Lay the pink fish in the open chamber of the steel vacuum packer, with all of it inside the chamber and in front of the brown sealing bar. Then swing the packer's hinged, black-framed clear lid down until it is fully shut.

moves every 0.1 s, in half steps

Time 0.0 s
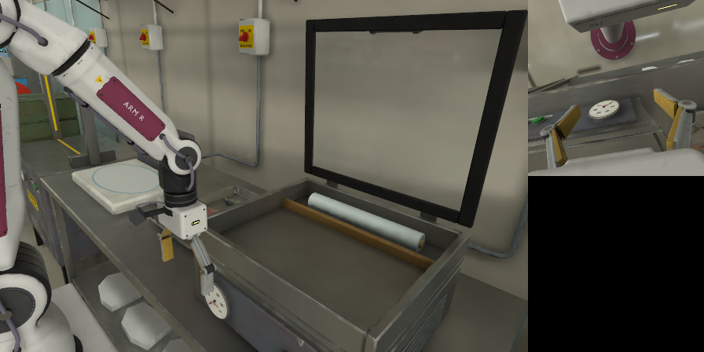C521 R461617403500600500430500571144

hold
R494498505500502502500
R485496512503506506500
R471490525505514511500
R458484537510522515500
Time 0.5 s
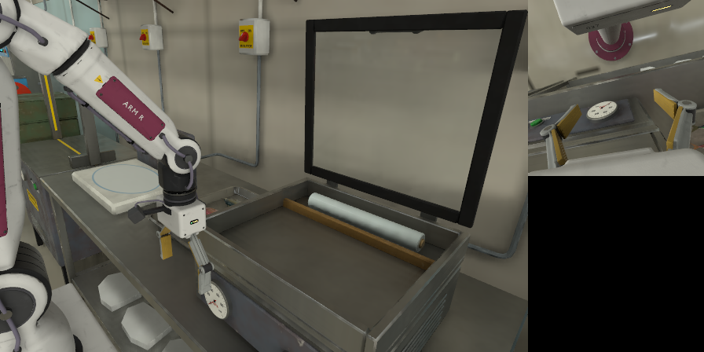C521 R459616404498600501432498573144

R447478546512528521500
R442474555515532523492
R442470561515536526500
R447468566515538526494
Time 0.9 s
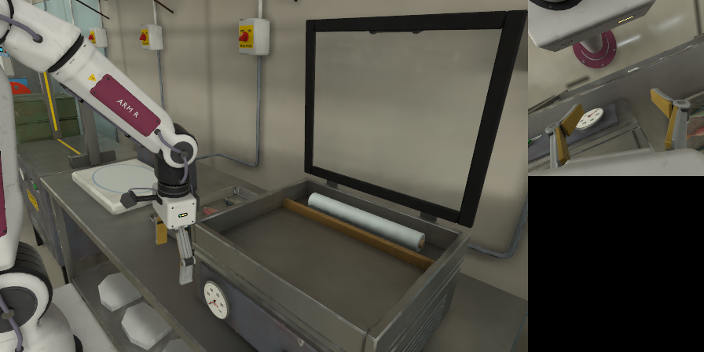C521 R450612412488599509446486583136

R452468570515540526500
R456468573515538528494
R463468579515538528500
R469470582513538529493
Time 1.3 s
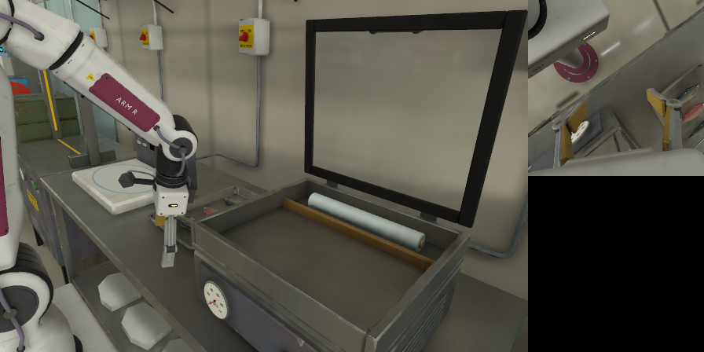C521 R443607423477595520468473591124

R478474589511540529500
R484478594509540529492
R493482601507540529500
R500488609507538529492
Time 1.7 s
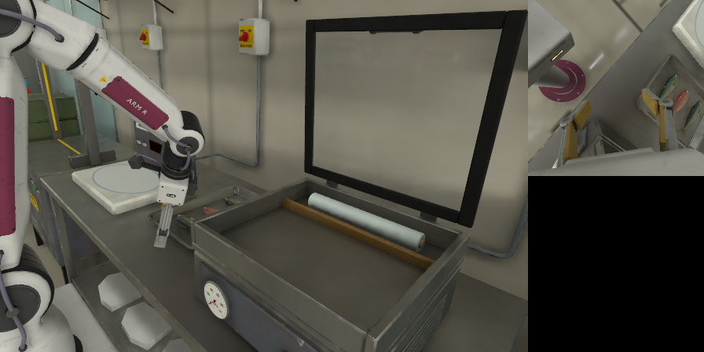C521 R440604438468590531493466594108

R509494618505538530500
R518502625503540530491
R527510632501540530500
R533518635501538528493
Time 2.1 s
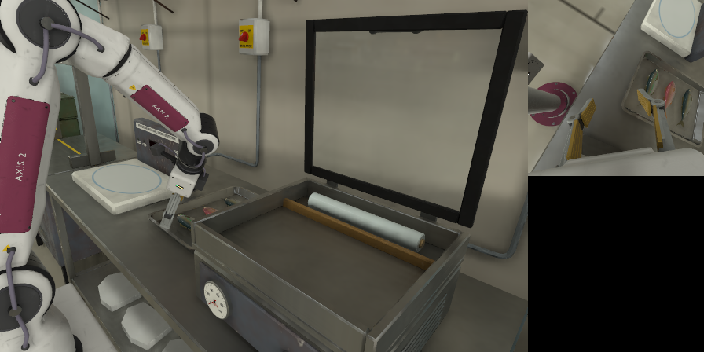C521 R442603457462584539518465592091

R540524636501536526500
R544528636501534524500
R547530634500534522500
R549532631500532520500
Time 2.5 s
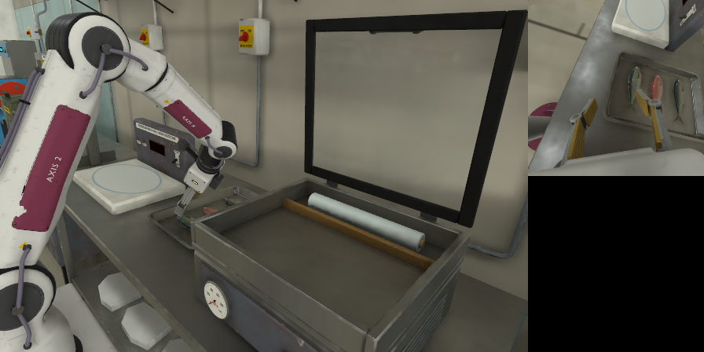C521 R448607478458578546540470587084

R551534631498532518500
R553536631498532518500
R553540629498532518500
R551542629498532518500
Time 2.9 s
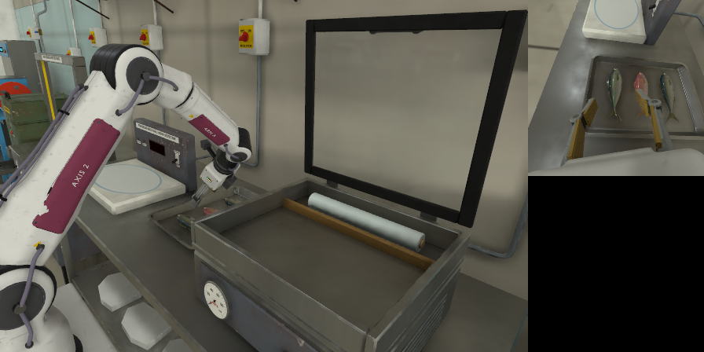C521 R456612499458575551557477579084

R545550628496532519500
R538556626494532521500
R527564616492532521500
R511570599491528523500
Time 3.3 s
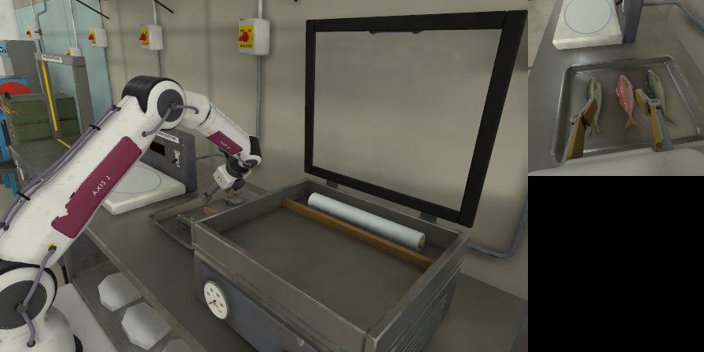C521 R463620518459572555571487569084

R500566574490524519500
R494556551490518517500
R491538529493512511500
R494522515
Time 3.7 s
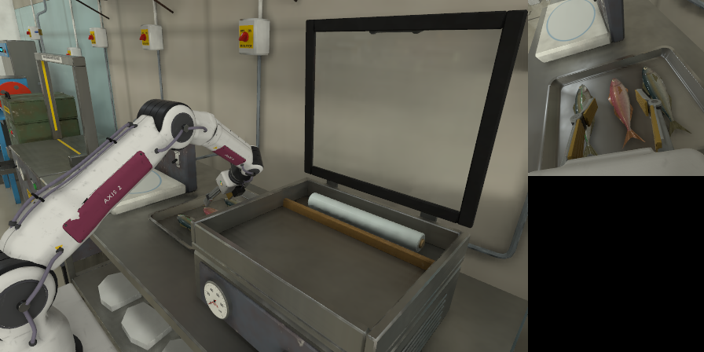C521 R462630528457571556579499562084

hold
hold
hold
R493514511
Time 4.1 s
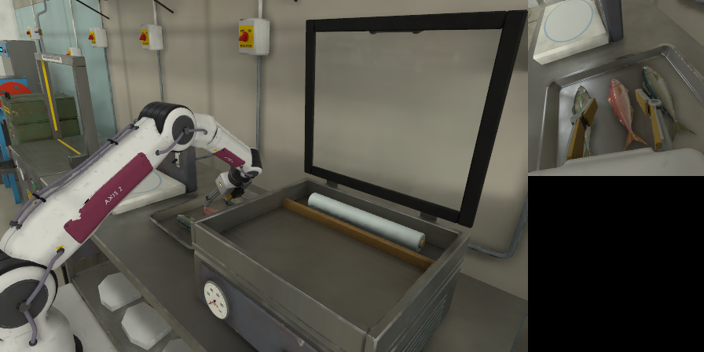C521 R462631529457571556580500561084

R484530522
R476552535
R472564539
R472570539
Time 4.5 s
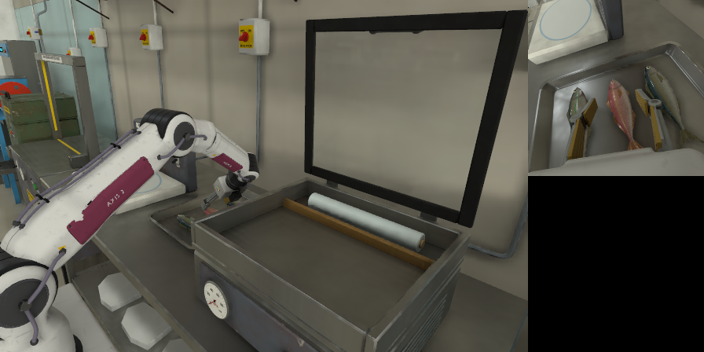C521 R459637533457571556579500561084

R476564533500502500500
R481552524
R486540518
R493524511
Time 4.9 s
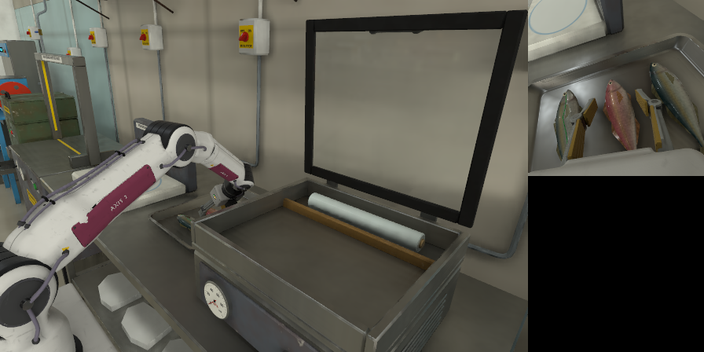C521 R455646538458571556580500560084

hold
hold
R500502500500500500460
R500502500500500500460
hold
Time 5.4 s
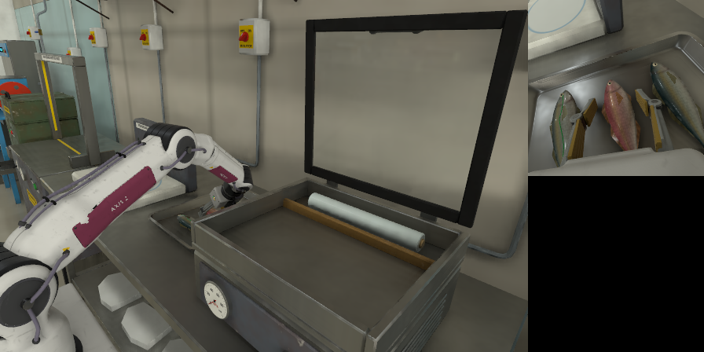C521 R455647539458571556580500560084

hold
R500504500500500500465
R498506500
hold
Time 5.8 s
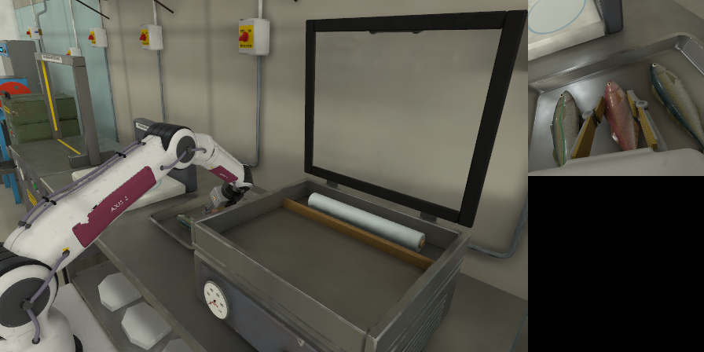C521 R455647539458571556580500560049

hold
hold
hold
R498506500498500500490
hold
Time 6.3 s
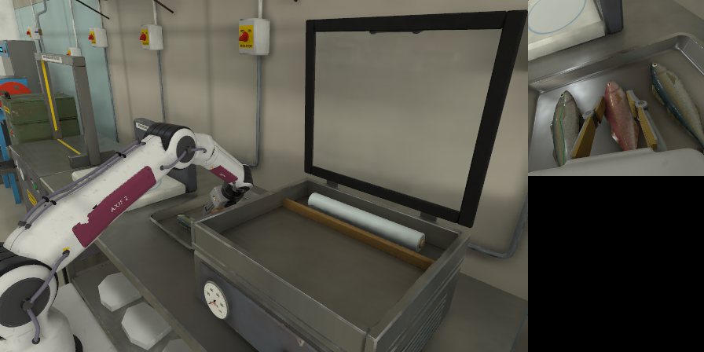C521 R455647539458571556580500560048

hold
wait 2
R500488498500502500500
R500468496
R505434489500506498500
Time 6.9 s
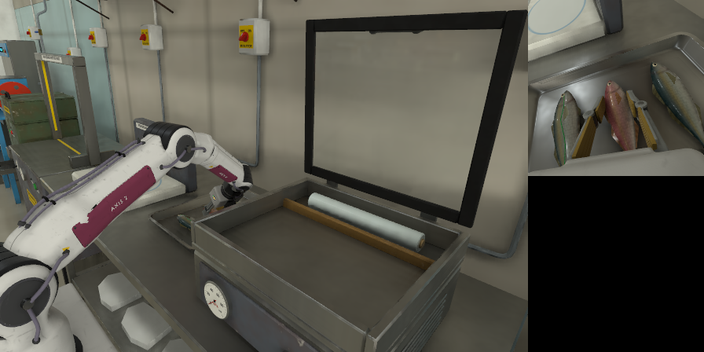C521 R455646538458571557580500560047

R512404483502508498500
R520384467500512498500
R527374455500514498500
R532372442498514498500
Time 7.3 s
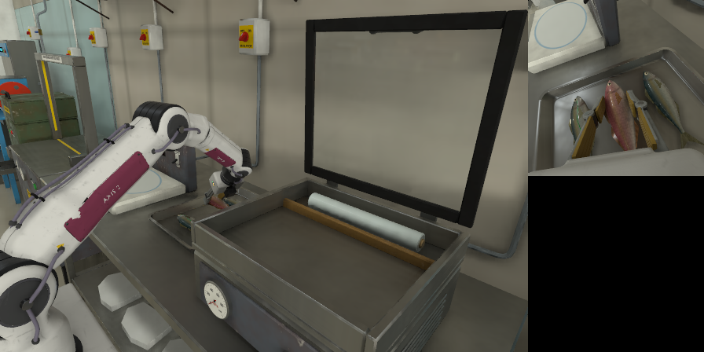C521 R458630534462571559584499555047

R535374436500514498500
R540378429500514498500
R544382423500514496500
R547386416500514496500
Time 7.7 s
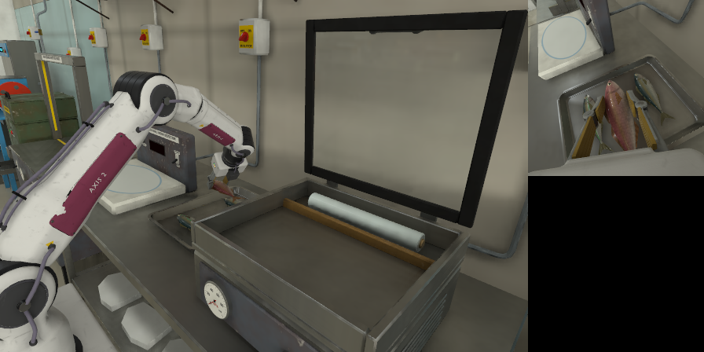C521 R464610524468571562588497548047

R548392412500516496500
R552398408502516498500
R555404403502518498500
R559412397502518496500
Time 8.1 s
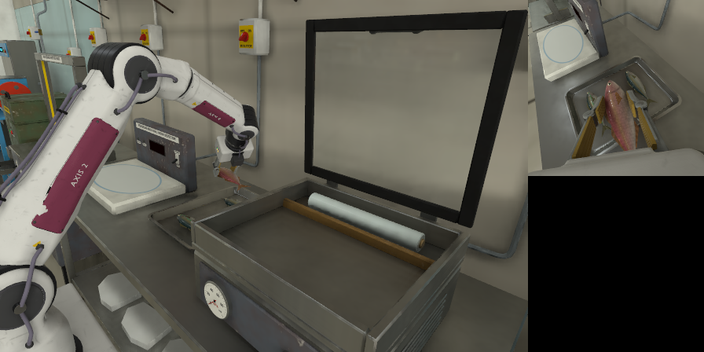C521 R472593509476571566592495539047

R560420393502518496500
R564430388502520496500
R567440384502520498500
R569452380500520498500
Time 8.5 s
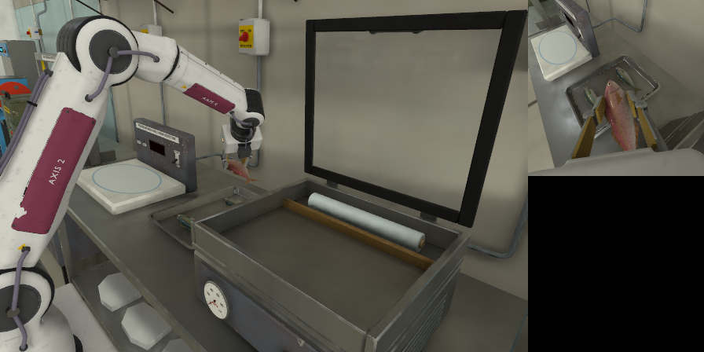C521 R482581492484571569595493529047

R570462375500520498500
R570474373500522498500
R572482371500522498500
R574494373498522498500
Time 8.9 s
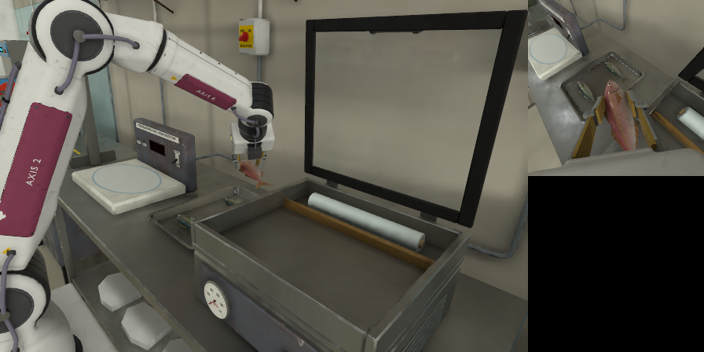C521 R493576472493570571598492518047

R574506373498522498500
R574518373498522498500
R574528375498522500500
R575538379498522500500
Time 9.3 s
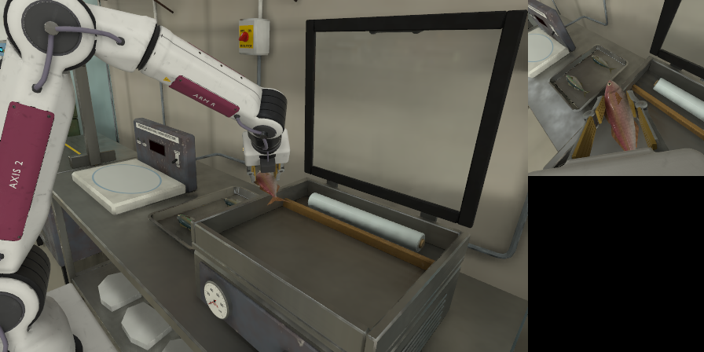C521 R504578452502570571599491506047

R577550383498522502500
R578562391498524502500
R579574400498526504500
R575586419499528506500
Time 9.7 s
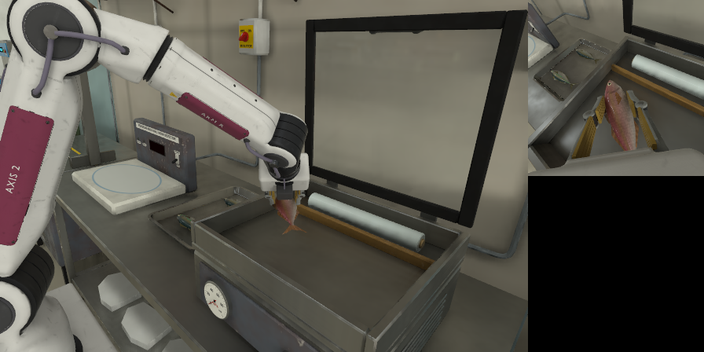C521 R517587434510571570600493493047

R569592438499528506500
R552588462501526508500
R536574478501524508500
R521556492501520508500
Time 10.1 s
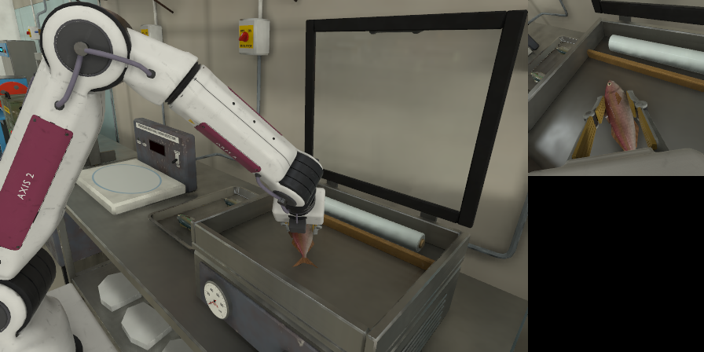C521 R526600427516571569598497479047

R512538497501516506500
R504524500
hold
hold
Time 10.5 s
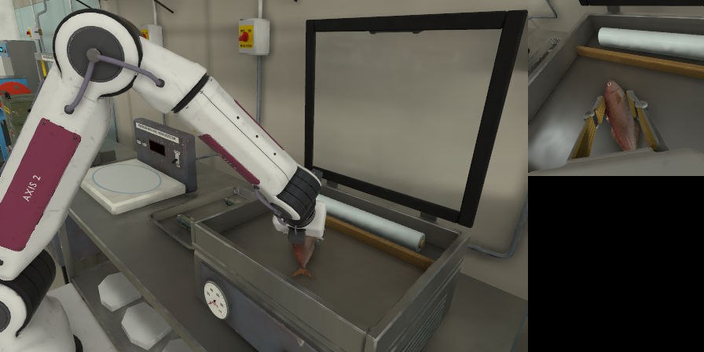C521 R527606426519571568596500473047

hold
hold
R500500500500500500529
hold
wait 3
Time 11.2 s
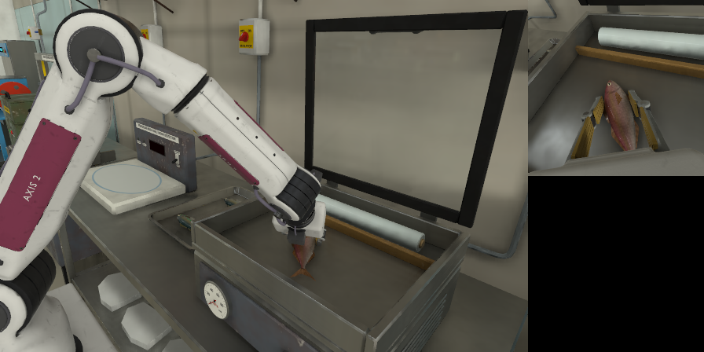C521 R527606426519571568596500473066

hold
hold
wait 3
R500482500498498496500
R500460498497494490500
